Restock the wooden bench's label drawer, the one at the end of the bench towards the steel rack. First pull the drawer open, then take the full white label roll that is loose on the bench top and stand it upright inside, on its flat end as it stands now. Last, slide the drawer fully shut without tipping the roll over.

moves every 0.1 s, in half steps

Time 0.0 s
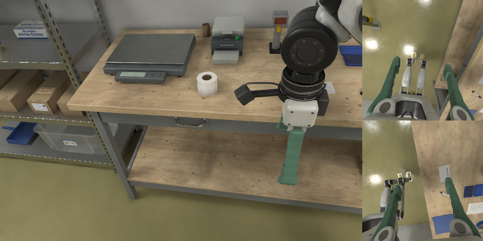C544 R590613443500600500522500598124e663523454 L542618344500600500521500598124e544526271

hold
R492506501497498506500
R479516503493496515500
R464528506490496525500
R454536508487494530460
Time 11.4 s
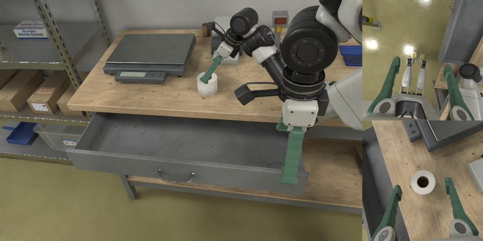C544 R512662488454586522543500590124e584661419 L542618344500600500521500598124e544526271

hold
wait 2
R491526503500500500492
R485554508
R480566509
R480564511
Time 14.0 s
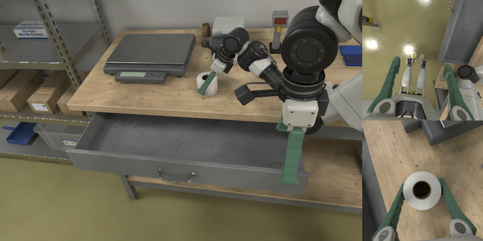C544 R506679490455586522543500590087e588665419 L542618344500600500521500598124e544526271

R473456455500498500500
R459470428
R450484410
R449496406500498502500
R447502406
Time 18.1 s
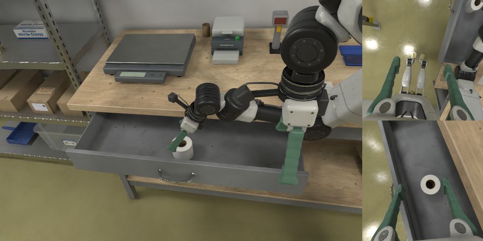C544 R477686425455585527537490593102e588667413 L542618344500600500521500598124e544526271

R528476407517492495460
R533492402515494494460
R535502400515494494460
R535508402517492495460
R538524407519490493460
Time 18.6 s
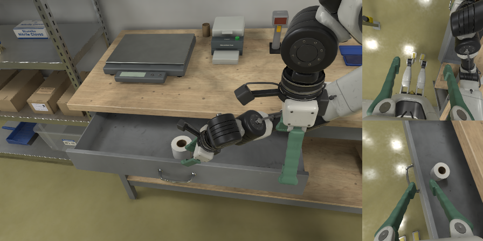C544 R486685399455581539530472591032e587664418 L542618344500600500521500598124e544526271

R538542417524490492500
R539566438528488492500
R535584459530488491500
R532596481528488491500
R527592496526488490500
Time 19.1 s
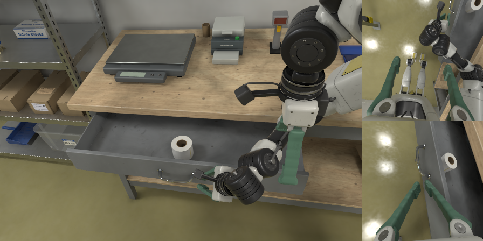C544 R496706387456570556518446582013e582660419 L542618344500600500521500598124e544526271

R524574512519492493500
R520552526513494496500
R517532541509496495500
R517516556507498497500
R518508572509500497500
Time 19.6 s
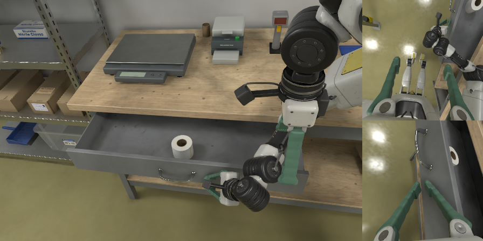C544 R500716396455565561512436576012e583658425 L542618344500600500521500598124e544526271

R522504597514504498500
R526504610516504499500
R525502608516502499500
R523500603517502497500
R524500601519504497500
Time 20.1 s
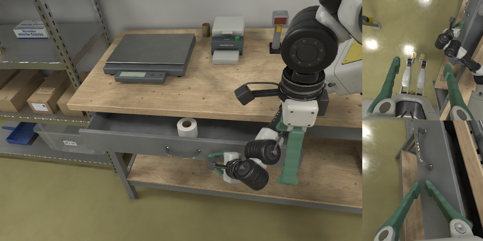C544 R506716423457555572512425565012e588652440 L542618344500600500521500598124e544526271

R524498601518504499500
R523498603518504499500
R523498603516504499500
R524496601516502499500
R521496591516502499500
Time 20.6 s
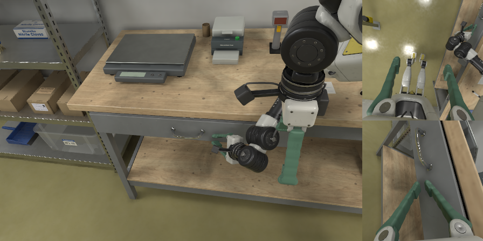C544 R512716449458543580512415552013e592643452 L542618344500600500521500598124e544526271

R516496576512504498500
R511498555506502499500
R509500542
R508500536
R507498530
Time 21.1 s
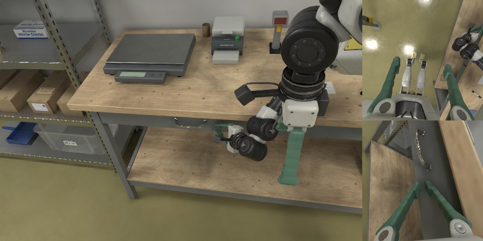C544 R515716463459539582512413548013e594638458 L542618344500600500521500598124e544526271

R503500517
hold
hold
hold
R501496482
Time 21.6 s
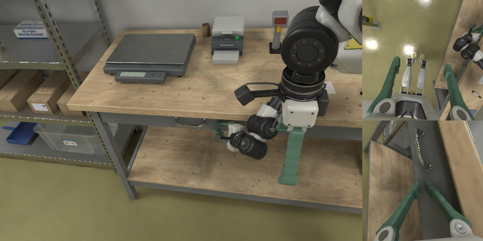C544 R515716463459540582512413548013e595637458 L542618344500600500521500598124e544526271

R499490455502500500500
R490480429
R479472417500500500540
R469464422500502500540
R457460430500500500540
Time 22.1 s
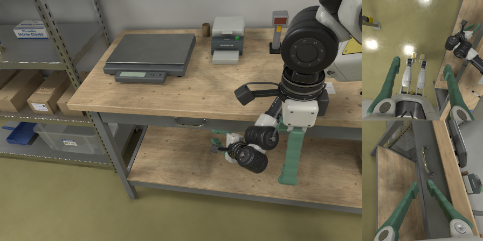C544 R511710446459539582513413548024e590642451 L542618344500600500521500598124e544526271

R447456440500500500540
R444456448502500500540
R452462458502500500540
R465472468500500500540
R480486485500500500540
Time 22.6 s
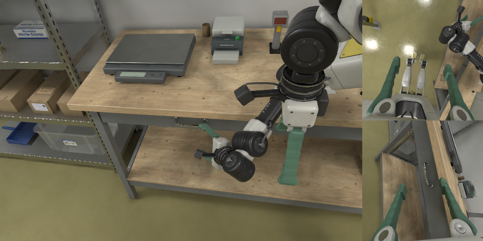C544 R498699432460539583512413548095e581644441 L542618344500600500521500598124e544526271

R495496495500498500529
hold
hold
hold
hold
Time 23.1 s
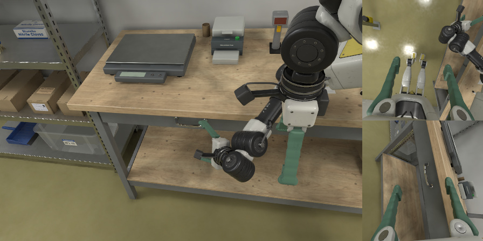C544 R498699432459539582512413548124e581644441 L542618344500600500521500598124e544526271

hold
hold
hold
hold
hold
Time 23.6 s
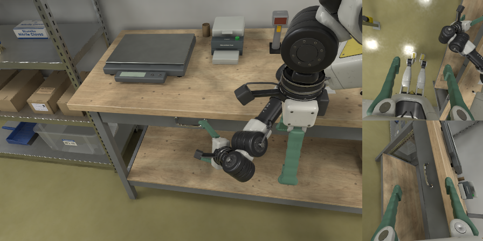C544 R498699432459539582512413548124e581644441 L542618344500600500521500598124e544526271

done
